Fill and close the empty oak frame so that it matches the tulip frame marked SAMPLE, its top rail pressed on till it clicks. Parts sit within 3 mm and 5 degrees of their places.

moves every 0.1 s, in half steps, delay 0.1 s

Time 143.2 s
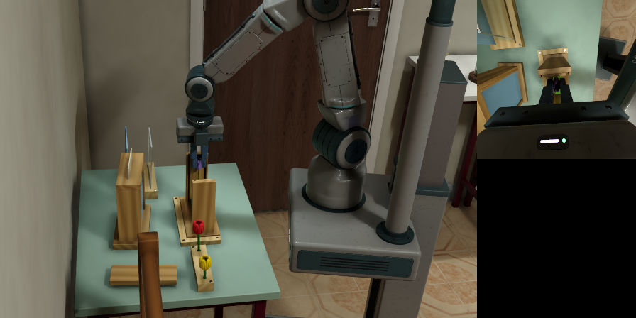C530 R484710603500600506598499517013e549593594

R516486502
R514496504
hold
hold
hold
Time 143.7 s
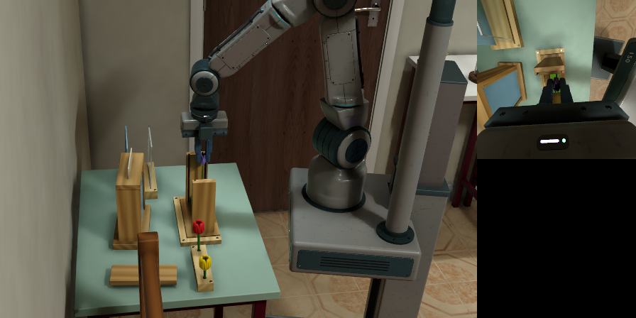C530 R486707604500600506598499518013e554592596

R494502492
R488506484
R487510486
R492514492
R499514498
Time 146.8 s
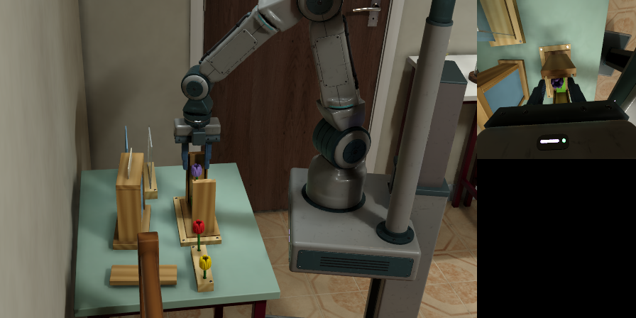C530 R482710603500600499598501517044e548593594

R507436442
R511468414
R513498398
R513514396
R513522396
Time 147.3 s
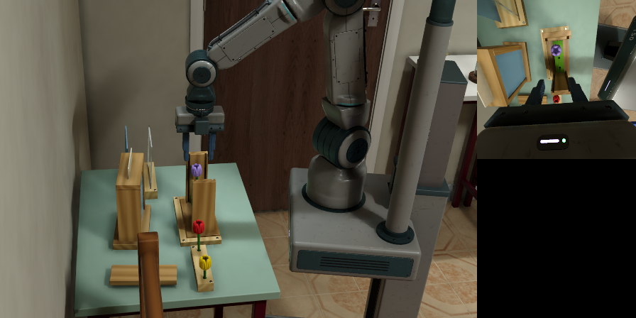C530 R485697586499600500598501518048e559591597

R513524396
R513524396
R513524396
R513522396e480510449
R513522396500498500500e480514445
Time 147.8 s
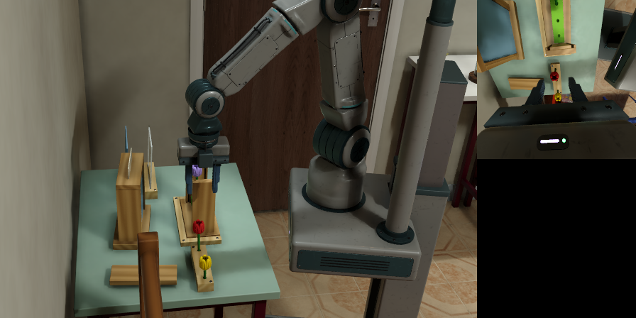C530 R488703559500600500598500517048e554592588

R513528398
R513536406
R509548426
R507558450
R502552478
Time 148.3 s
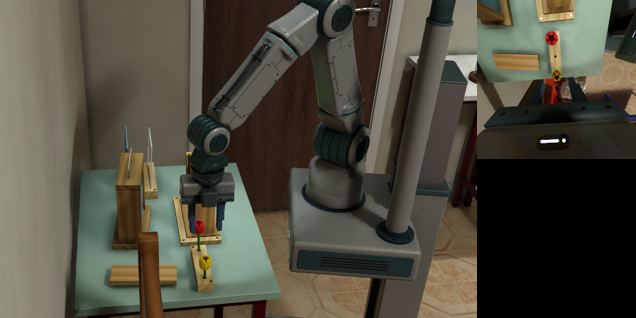C530 R492712535500600501598500518048e548597573

R502538494
R499520502
hold
R500500500
hold
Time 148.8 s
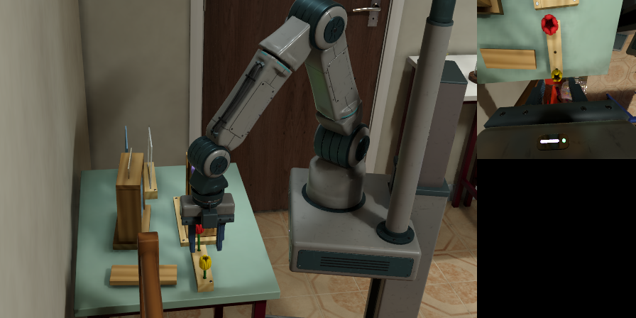C530 R492721532500600500598500518048e544600568

hold
hold
R499514502
R499530502
R500540500
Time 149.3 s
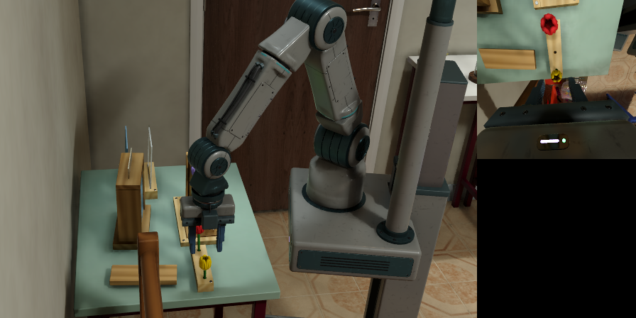C530 R492723532500600500598500518048e543600567

R500540500
R500534500
R499526502
R500514500
hold
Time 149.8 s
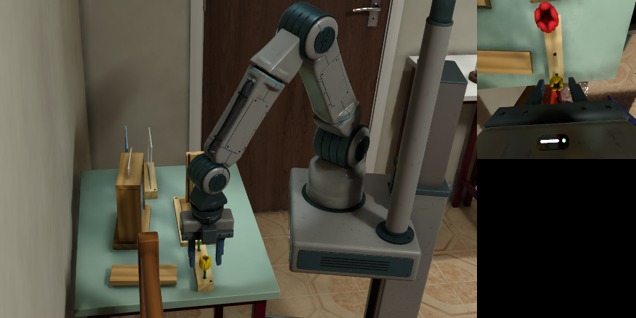C530 R492731532500600500598500518048e539604563

R500500500
R500500500500500500461
hold
hold
hold
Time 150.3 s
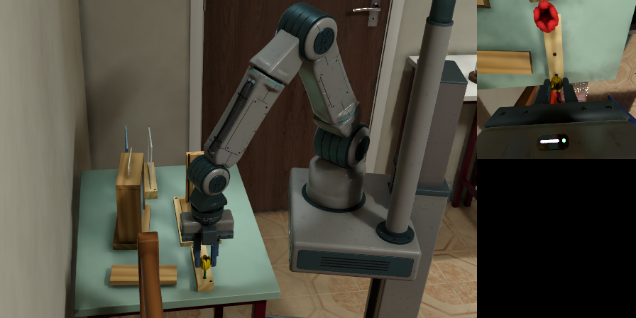C530 R492732532500600500598500518022e538604563

hold
hold
hold
R500474500
R499446502
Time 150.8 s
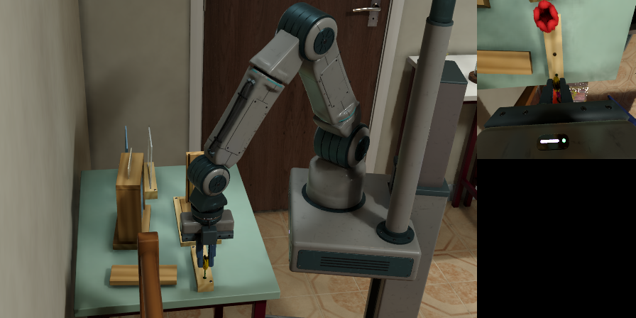C530 R492731532500600500598500518013e538604563

R502418509
R505408520
R512416549
R517436577
R520454596
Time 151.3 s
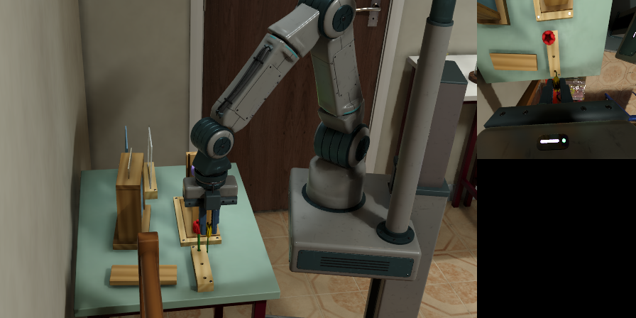C530 R494711539500600500598500518013e549596575

R521462601
R522464603
R522464605
R522464603
R522464603
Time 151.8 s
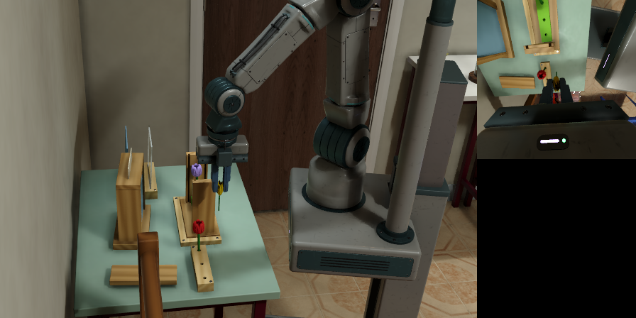C530 R499701565500600500598500518013e562591595

R522464605
R518470604
R503496598
R484528585
R461562552
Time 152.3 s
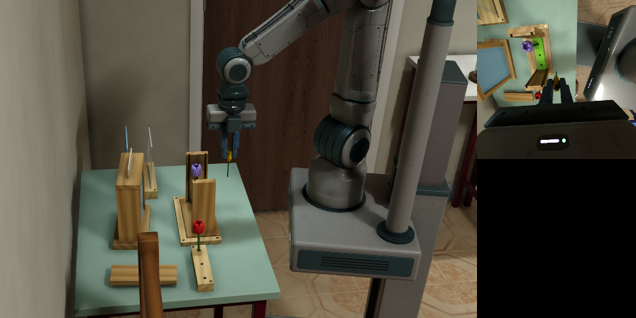C530 R502695591500600499598501518013e576590609

R449582520
R449586499504500501500
R452578493
R464560495
R476540496e450516464
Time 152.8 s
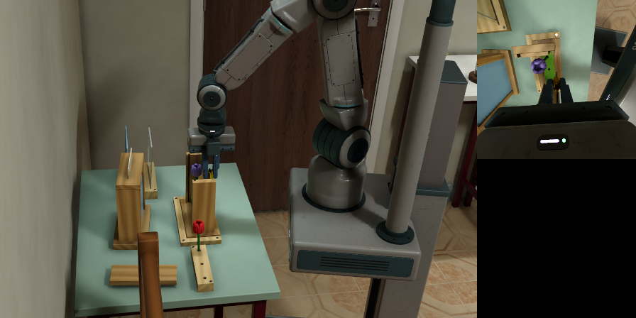C530 R491715595500600501598499518013e553592594

R488520497
hold
hold
hold
R493504496
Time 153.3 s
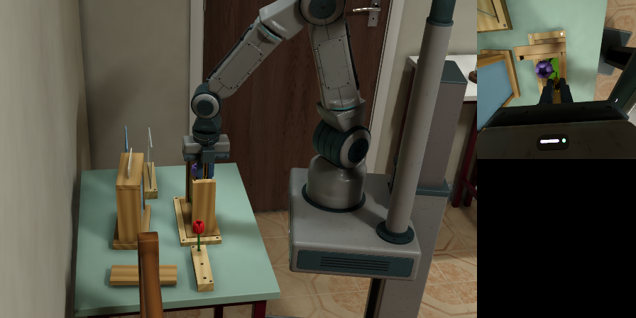C530 R488719595500600501598500518013e547594589

R485510494
R485514496
R492516498
R500518500
R500522500
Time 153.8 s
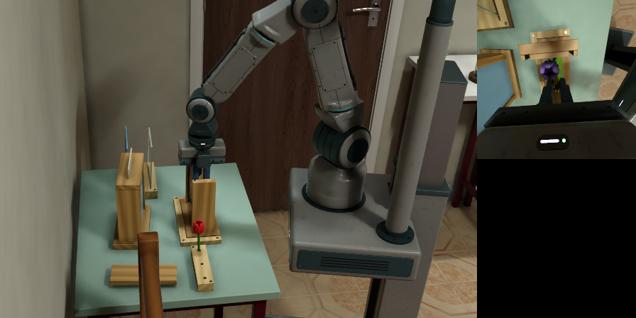C530 R486722594500600501598500518013e543595587

R500524500
R500524500
R500514500
R500506500
hold
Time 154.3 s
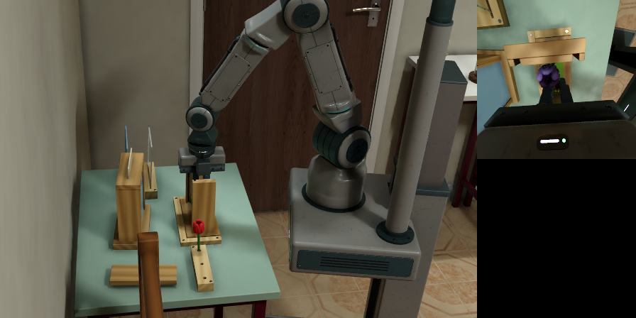C530 R486727594500600501598500518013e538597585

hold
R502500501500500500520
hold
R500500500
hold
R498500499
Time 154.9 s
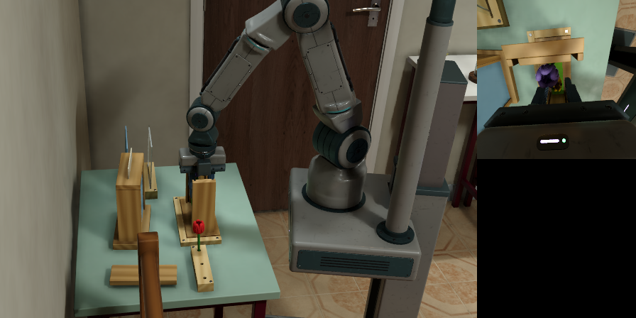C530 R486727594500600501598500518033e538597585

R496500499
R494500498
R494500500
R496500501500500500511
hold
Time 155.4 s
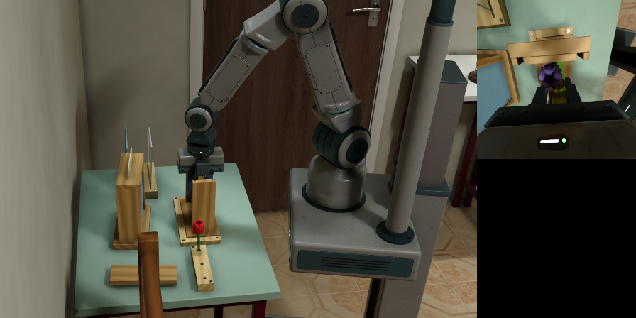C530 R485727593500600501598500518033e537598585

hold
hold
R500488500500500500504
R500466500
R500438500
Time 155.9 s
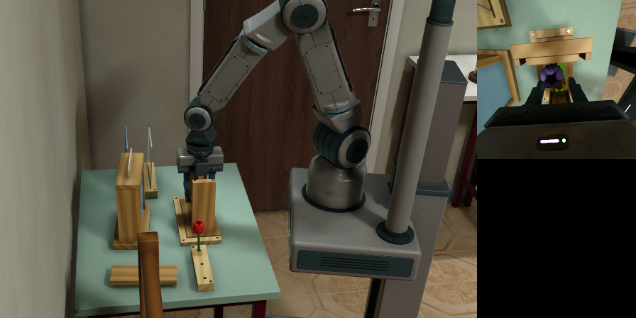C530 R485726593500600501598500518048e538597585

R502416501
R501406490
R501406473
R503428449
R507460421
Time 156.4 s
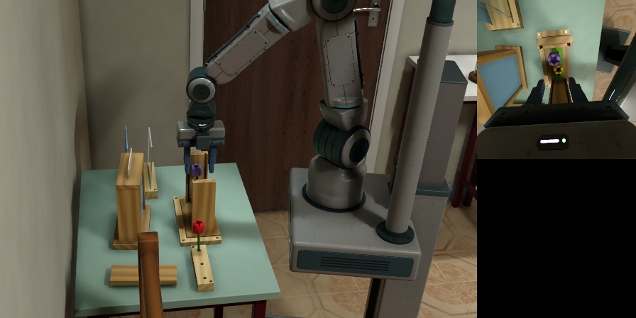C530 R485706591499600501598501518048e554592593

R505486402499500498500
R506496394
R505504396
R508516401
R506536423
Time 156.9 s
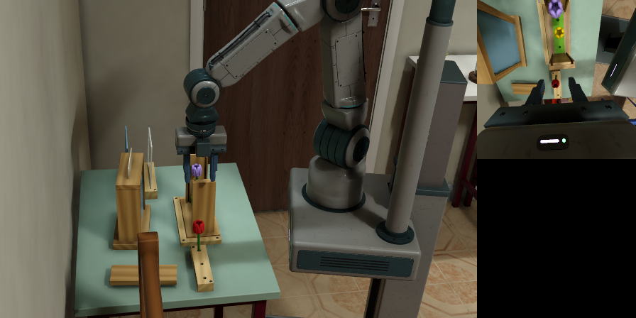C530 R487700567500600501598500518048e556592589

R503558457
R500564485
R499550498
R500528500
R501512502
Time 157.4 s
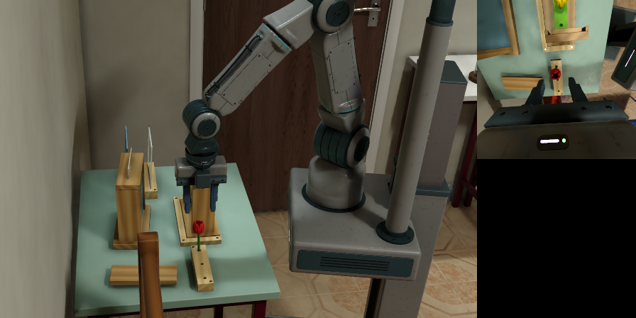C530 R487713556501600501598499518048e548595579

hold
hold
hold
R500514500
R500530500
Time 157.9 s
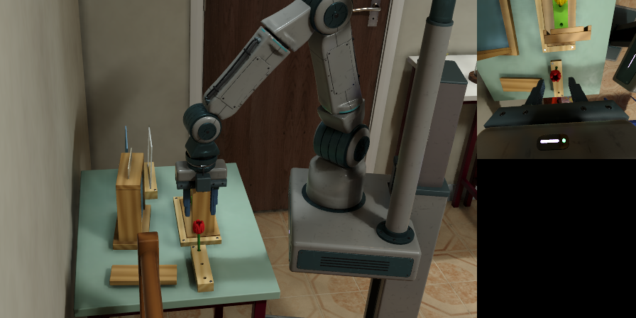C530 R488715556500600500598500518048e548596579

R500540500
R500540500
R499534502
R500526500e486510482
R500514500e493506486
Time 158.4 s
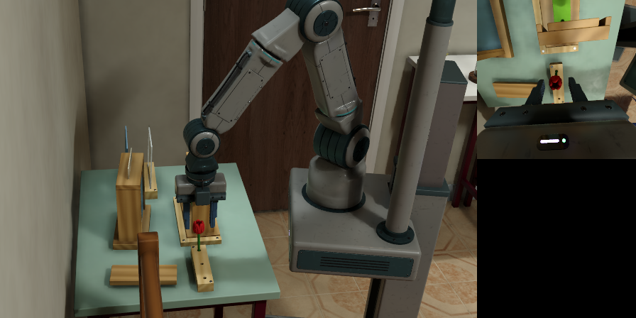C530 R487724556501600500598499518048e542598574

R500506500
hold
R499500502500500500461
hold
hold
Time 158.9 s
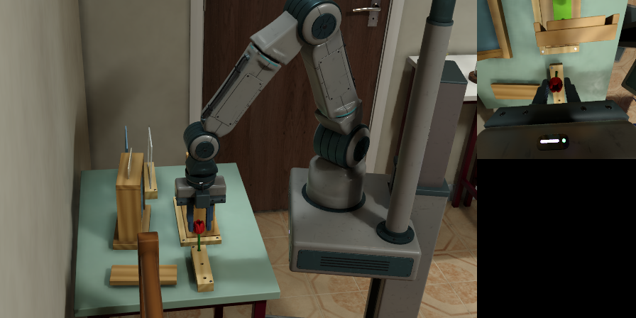C530 R487726556500600500598500518026e541599573

hold
hold
hold
hold
R502478501
R502452501
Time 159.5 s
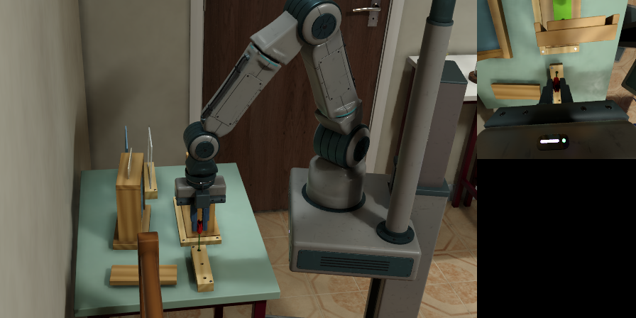C530 R487725556500600500598500518013e541599573

R500424500
R503410505
R515412523
R529426545
R542452567
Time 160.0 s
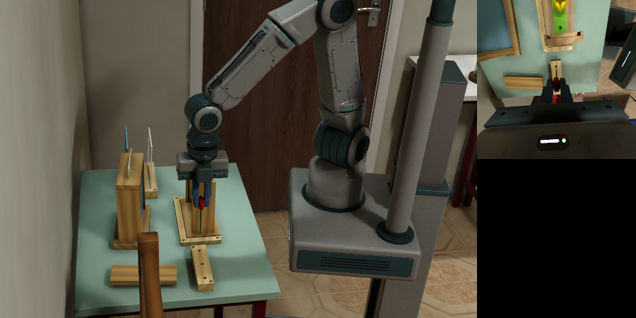C530 R489707558500600500598500518013e553593584

R551472582
R555484587
R553488587
R541506579
R521528568
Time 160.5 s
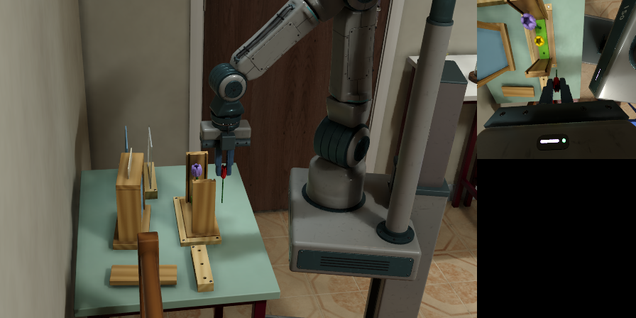C530 R501699579500600500598500518013e569590604

R492548539
R470558511
R466550497
R476532496
R490514499
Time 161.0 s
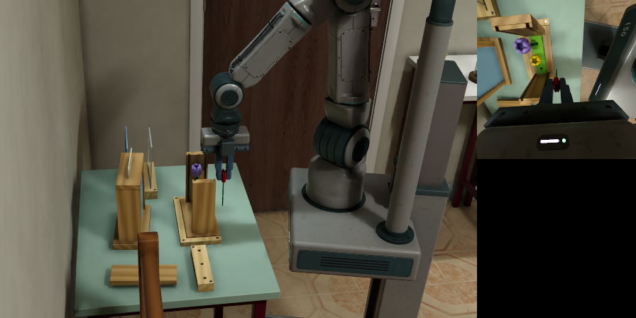C530 R499710587501600501598499518013e562590598

hold
hold
hold
R482504497
R463508492
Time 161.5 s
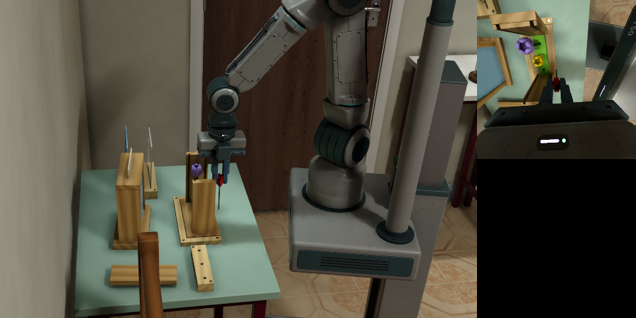C530 R498712587500600500598500518013e560591596

R451512491
R453512492
R470514496
R486518498
R498520499
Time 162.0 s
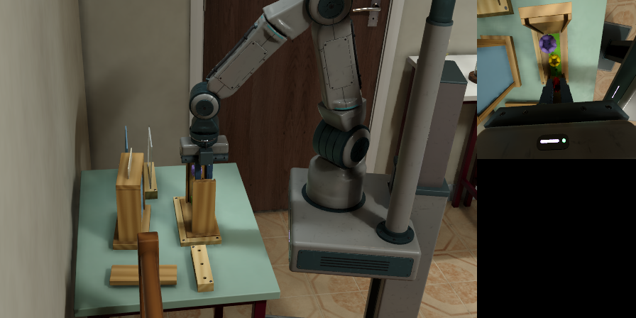C530 R488715585501600500598499518013e550593588

R500520500
R500524500
R500524500
R502516501
hold
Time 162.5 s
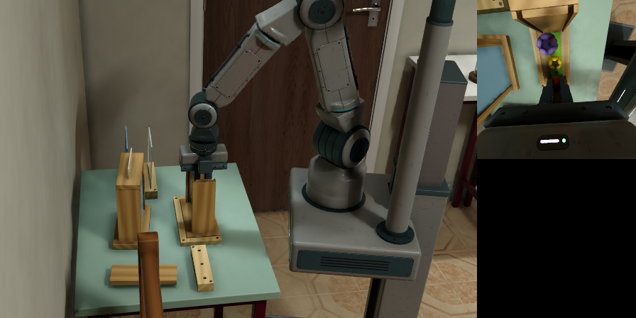C530 R488721585501600500598499518013e545595585

hold
hold
R500500500502500501519
hold
hold
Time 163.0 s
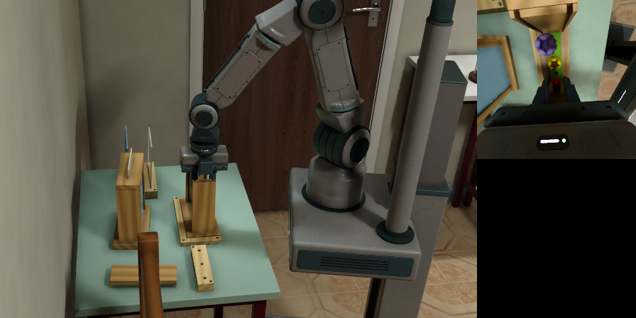C530 R488721585500600501598500518032e545595585

hold
R498500499
R494500498
R492500498
R492500500
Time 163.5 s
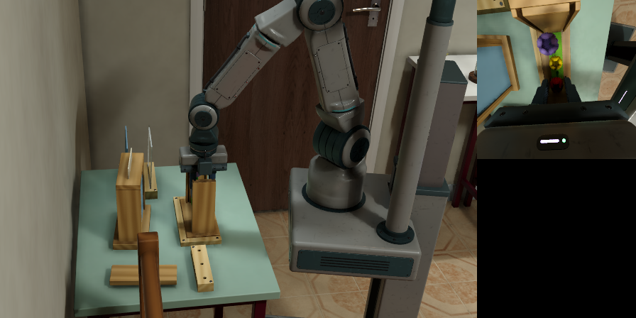C530 R487721585500600501598500518032e544595584

R496500501498500499512
R498500499
hold
hold
R500490500
R500466500
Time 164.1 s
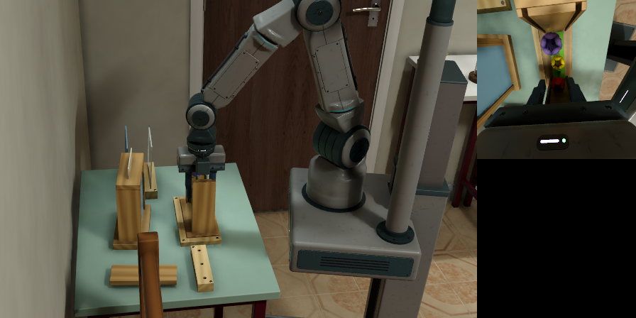C530 R486721585500600500598500518044e543596584

R499438502
R494412507
R480406520
R458420541
R436448560501502498482
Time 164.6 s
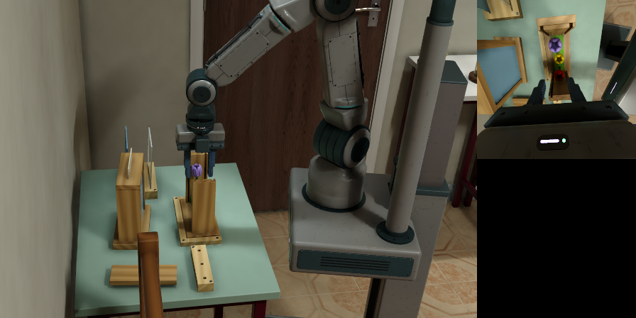C530 R484704586500600500598500518044e554592592

R423482573e442516470
R416502575502500501500
R415510577
R417510579
R417512579
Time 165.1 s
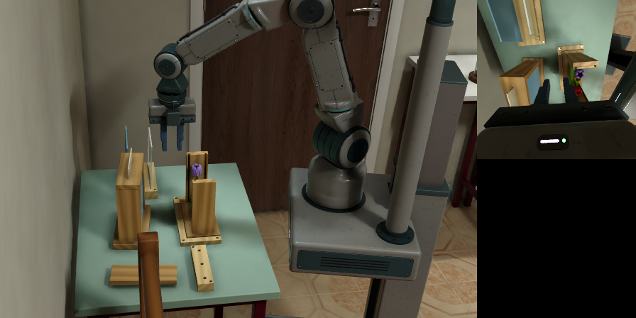C530 R465699604500600501598500518026e540596587

R415510577
R416510575
R420510574
R425510571
R436508560
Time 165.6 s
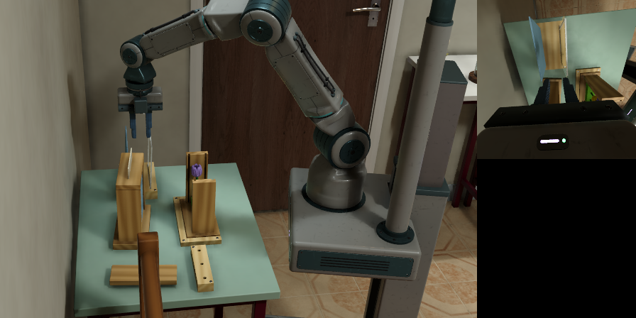C530 R443702624500600501598500518026e517608590

R453506543
R471504525
R487502511
hold
hold
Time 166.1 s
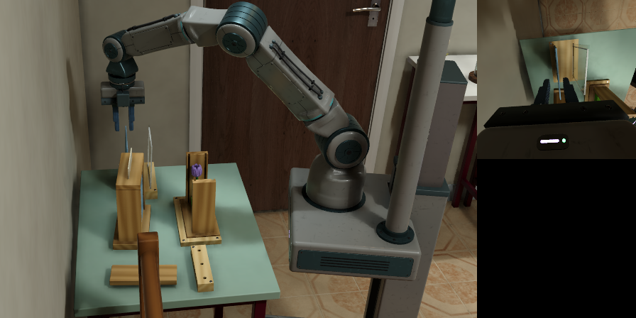C530 R432703634500600500598500518026e506616596

R501512498
R498526499498500499500
R498536499
R500534500
R502528501
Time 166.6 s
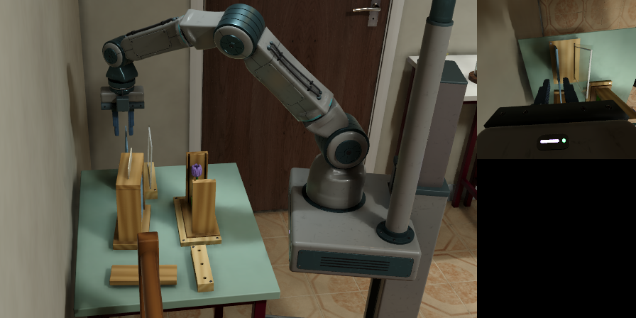C530 R432708633500600500598500518026e505617596

R500522500
R500514500
hold
hold
R500498500500500500474
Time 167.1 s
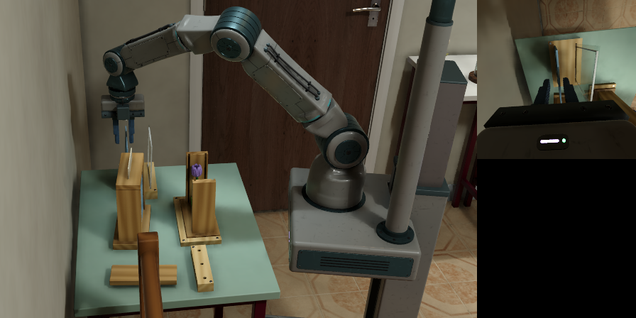C530 R432713633500600500598500518026e503619596

hold
hold
hold
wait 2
R500476500
R502450501
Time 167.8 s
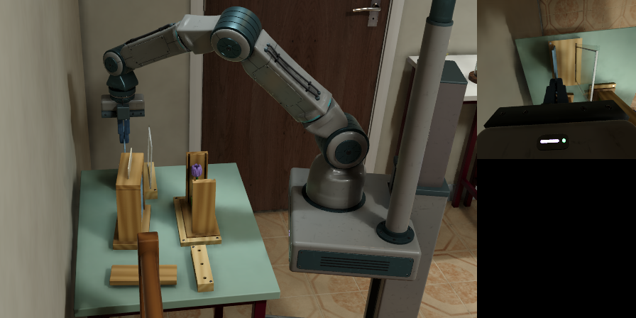C530 R432712633500600500598500518002e503619596

R508420502
R514404502
R522396504
R530396504
R537400500e547464494
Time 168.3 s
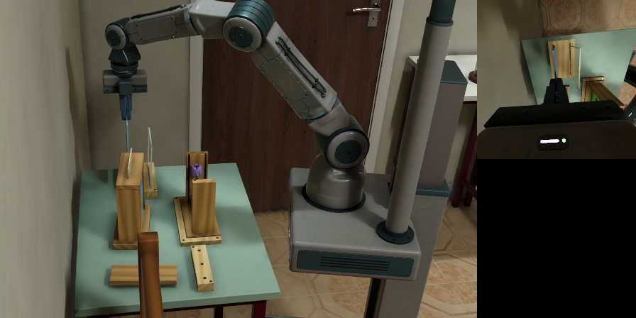C530 R434692634500600500598500518002e511612596

R544406489
R554422469
R565440451
R571466434
R573488426
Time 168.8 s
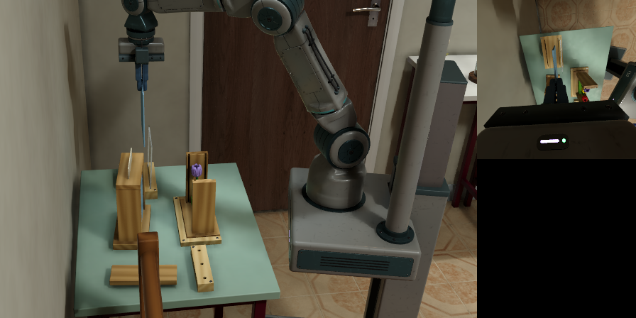C530 R447670628500600500598500518002e528601594

R573500422
R571502420
R571504420
R571504422
R565504426
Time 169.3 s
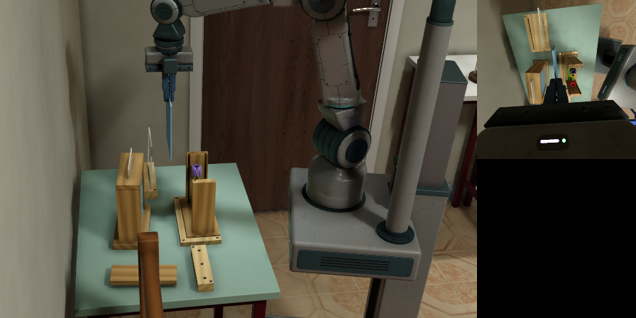C530 R466669608500600500598500518002e551592595

R557502434
R542502451
R529502468
R514502485
R503500495
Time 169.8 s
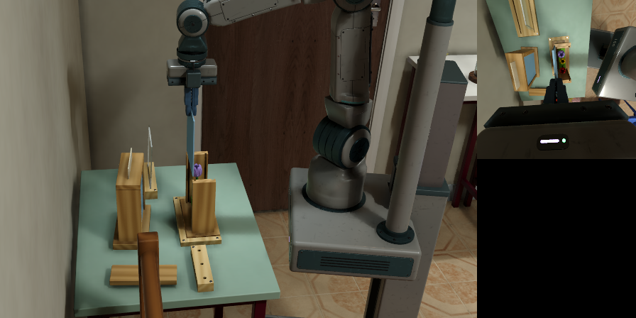C530 R480670594500600500598500518002e565590602

hold
hold
R501506498
R502512499
R502516499
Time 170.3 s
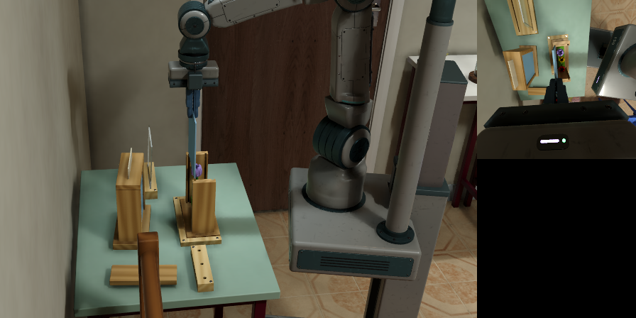C530 R480671593500600500598500518002e565590602

R500516500
hold
R500504500
hold
hold
R500522500
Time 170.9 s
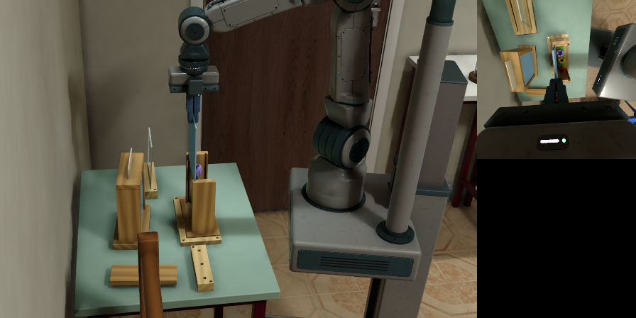C530 R480673593500600500598500518002e564590601

R500544500
R499562502
R499570502
R500574500
R500574500
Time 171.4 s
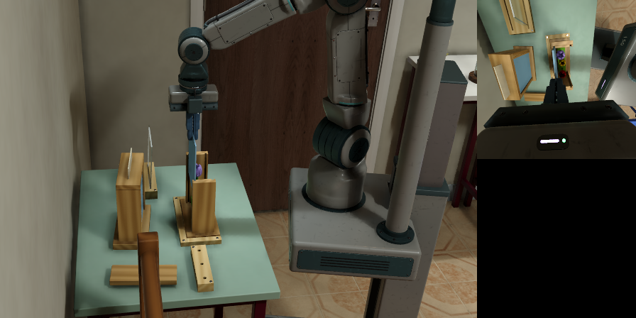C530 R480687593500600500598500518002e560591598

R500572500
R500570500
R500560500
R500546500
R499532502
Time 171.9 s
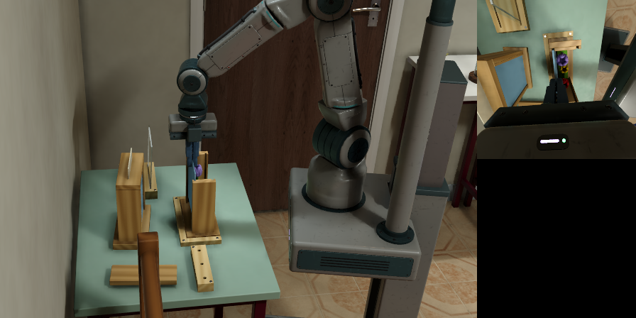C530 R480705593500600500598500518002e551592592

R499522502
R500512500
hold
hold
hold
R500500500500500500511
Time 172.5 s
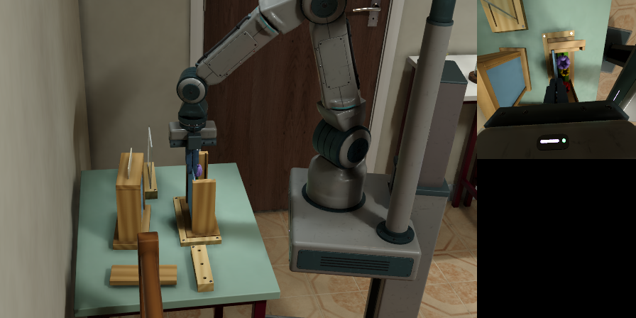C530 R480709593500600500598500518002e547594590

hold
hold
hold
R500486500
R500462500
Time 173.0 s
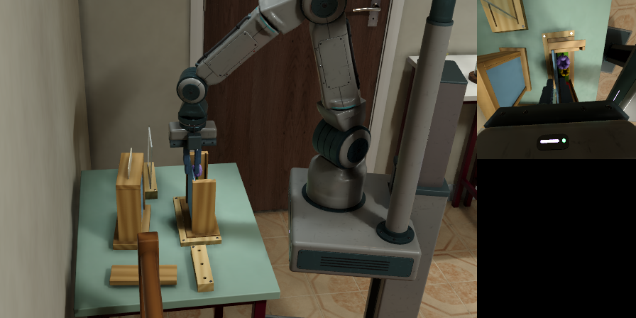C530 R480709593500600500598500518013e547594590

R493440512
R479432532
R461450554500500500513
R446484572
R436512586e425524478
